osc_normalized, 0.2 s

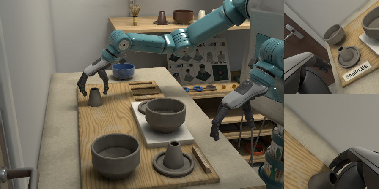R 623 -399 67, 0 0 -100, 97 -24 0, 63, tips 15 8 125, 21 86 125, 4 86 125. L 397 152 138, -5 0 -100, -100 0 5, 96, tips 15 12 123, 21 -106 124, 4 -106 125. Camera 917 758 555, -36 -85 -39, -92 39 1

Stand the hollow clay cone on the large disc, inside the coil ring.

[0.000, 0.002, -0.055, 0.000, 0.000, 0.000, -0.30, 0.000, 0.000, 0.000, 0.000, 0.000, 0.000, 0.000, 0.000, 0.000, 0.000, 0.000, 0.000, 0.000, 0.000, 0.000, -1.00, 0.000, 0.000, 0.000, 0.000, 0.000, 0.000, 0.000, 0.000, 0.000]
